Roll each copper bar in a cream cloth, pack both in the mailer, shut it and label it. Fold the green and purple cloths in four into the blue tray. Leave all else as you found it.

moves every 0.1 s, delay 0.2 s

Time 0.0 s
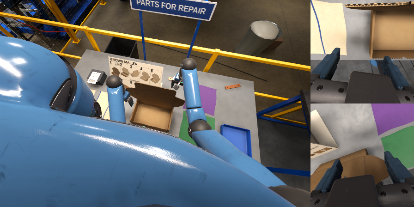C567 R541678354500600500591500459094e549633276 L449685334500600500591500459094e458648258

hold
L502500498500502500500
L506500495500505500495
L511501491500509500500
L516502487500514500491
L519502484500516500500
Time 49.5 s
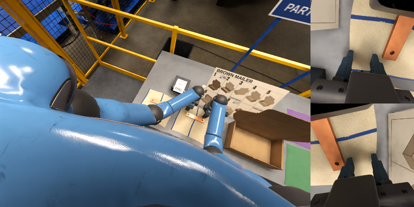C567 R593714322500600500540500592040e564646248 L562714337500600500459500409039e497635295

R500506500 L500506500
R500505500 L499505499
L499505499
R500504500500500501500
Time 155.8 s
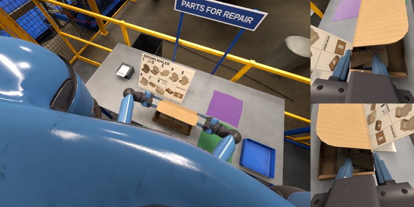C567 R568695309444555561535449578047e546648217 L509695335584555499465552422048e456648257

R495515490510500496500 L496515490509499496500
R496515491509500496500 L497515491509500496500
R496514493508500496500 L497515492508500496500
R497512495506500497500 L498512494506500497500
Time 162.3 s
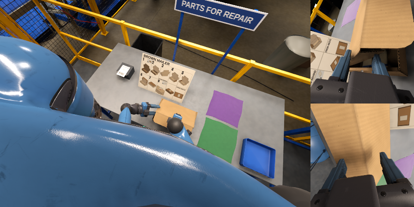C567 R533695304516592536539461584075e561648213 L506707328590543513473574439048e458647249

R500500499
hold
hold
hold
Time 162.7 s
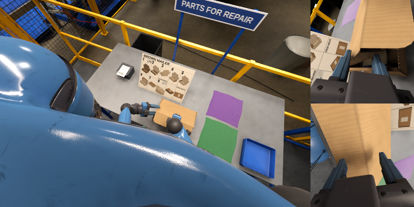C567 R532695304516592536538461584072e561648213 L506707328590543513473574439048e458647249

R501501500
R501503501
R501505501
R501505502499500500495
R502505502
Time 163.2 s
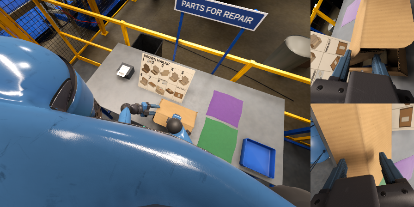C567 R532696304516592536538461584072e561648213 L506707328590543513473574439048e458647249

R502506503500500500490
R502506503
R502505504501500500493
R502505504
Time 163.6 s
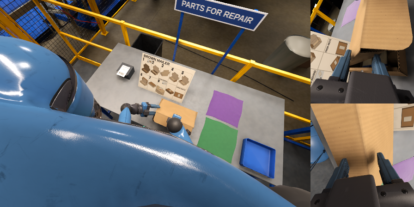C567 R533699305516592535538462584063e560648214 L506707328590543513473574439047e458647249

R502505505500500500494
R502504505
R502503505500500500495
R502503504
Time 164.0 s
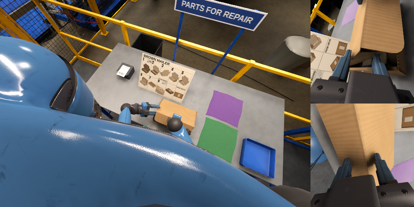C567 R534701307515592535538462584052e560648215 L506707328590543513473574439047e458647249

R502503504501500500495
R502502505
R502502504500500500496
R501501503
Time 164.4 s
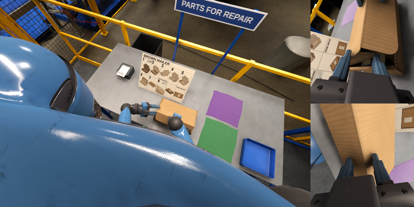C567 R534702308515592535537462584043e559649215 L506707328590543513473574439047e458647249

R501501502
hold
hold
hold
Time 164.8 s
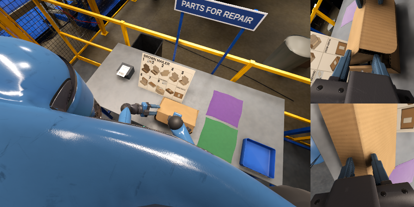C567 R535702309515592535537462585039e559649216 L506707328590543513473574439047e458647249

R500501501500501500503
hold
hold
R501500501
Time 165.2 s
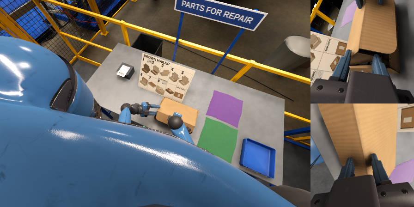C567 R535702309516592535538462584039e559649216 L506707328590543513473574439047e458647249

R501500501501500500497
hold
hold
hold
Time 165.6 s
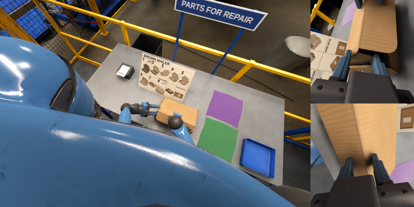C567 R535702309516592535538461584042e559649216 L506707328590543513473574439047e458647249

hold
hold
hold
hold
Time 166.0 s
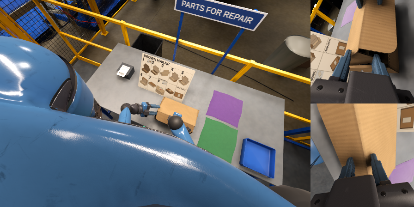C567 R535702309516592535538461584037e559649216 L506707328590543513473574439047e458647249

hold
hold
hold
hold
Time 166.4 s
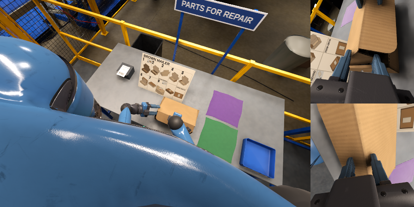C567 R535702309516592535538461584037e559649216 L506707328590543513473574439047e458647249

hold
hold
hold
hold
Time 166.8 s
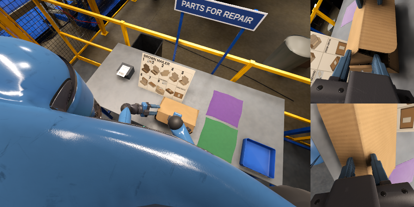C567 R535702309516592535538461584037e559649216 L506707328590543513473574439047e458647249

hold
hold
hold
hold
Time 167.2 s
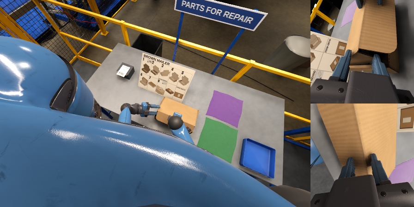C567 R535702309516592535538461584037e559649216 L506707328590543513473574439047e458647249

hold
hold
hold
hold
